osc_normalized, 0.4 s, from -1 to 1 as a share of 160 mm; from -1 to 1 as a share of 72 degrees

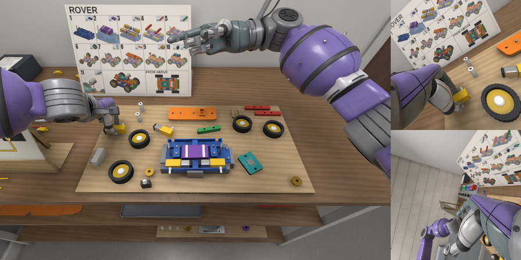R 543 14 1103, -72 67 20, 58 73 -35, 52, tips 15 1 124, 15 92 125, 7 44 75, -10 41 66. L 542 246 835, 0 0 -100, -99 -13 0, 10, tips 15 -29 124, 15 -63 126, 7 -44 74, -10 -40 66. Base. Head 0 50. Camera 179 0 1255, 64 0 -77, 0 -100 0

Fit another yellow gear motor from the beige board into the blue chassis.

[0.000, 0.000, 0.000, 0.000, 0.000, 0.000, -0.07, 0.000, 0.000, 0.000, 0.000, 0.000, 0.000, 0.000, 0.000, 0.000, 0.000, 0.000, 0.000, 0.001, 0.001, -0.009, 0.000, 0.000, 0.000, 1.00, 0.007, -0.062, -0.020, 0.013, 0.072, -0.024, 0.000, 0.000, -0.009, 0.000, 0.000, -0.007, 0.000, 0.000, 0.000, 0.000, 0.000]
